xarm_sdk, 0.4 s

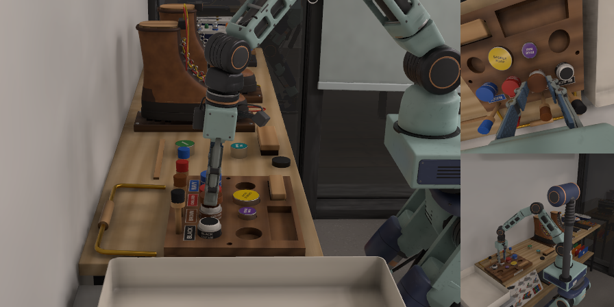R 522 232 89, 11 0 -99, 0 100 0, 46. Base. Camera 512 1558 687, -2 -93 -37, -100 2 1
arm.set_servo_cartesian([521.8, 231.6, 89.2, 179.9, 6.1, 179.8])
arm.set_gripper_position(280)
base.move(0.0, 0.0, 0.0)

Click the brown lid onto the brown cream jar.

arm.set_servo_cartesian([521.8, 232.7, 78.9, 179.9, 6.1, 179.7])
arm.set_gripper_position(213)
base.move(0.0, -0.1, 0.0)
